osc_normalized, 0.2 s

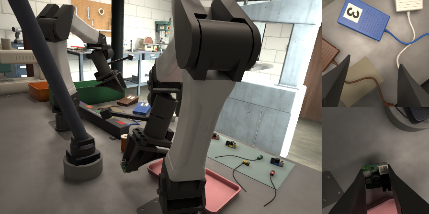R 66 -108 51, -29 9 -95, 32 95 -1, 37. L 346 338 122, 34 -29 -89, -69 -72 -3, 75. Camera -216 -507 367, 66 68 -31, 73 -67 8

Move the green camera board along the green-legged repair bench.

[0.240, 0.024, 0.107, -0.006, -0.006, -0.107, 0.28, 0.000, 0.000, 0.000, 0.000, 0.000, 0.000, -1.00]
